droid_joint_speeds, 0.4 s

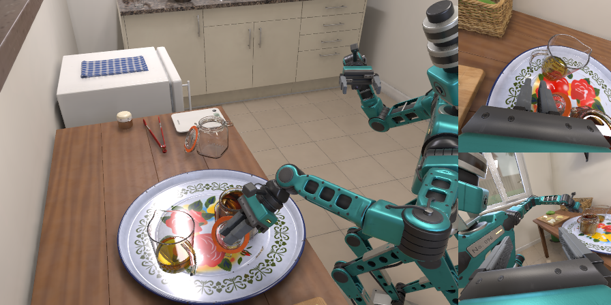R joints 44 23 -10 116 -56 85 -26, 321 -61 303, -35 93 -7, 94 35 -5, 94. L joints -18 96 16 106 -132 67 79, 477 569 133, 53 54 -65, 74 -67 5, 17. Torso joints 52. Camera 153 1156 821, 40 -73 -55, -88 -47 -1

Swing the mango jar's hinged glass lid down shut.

[-0.01, 0.00, 0.00, 0.00, 0.00, 0.00, -0.01, 0.00, -0.13, -1.11, 0.77, 0.62, -0.39, 0.24, -1.13, 1.00, 0.002]
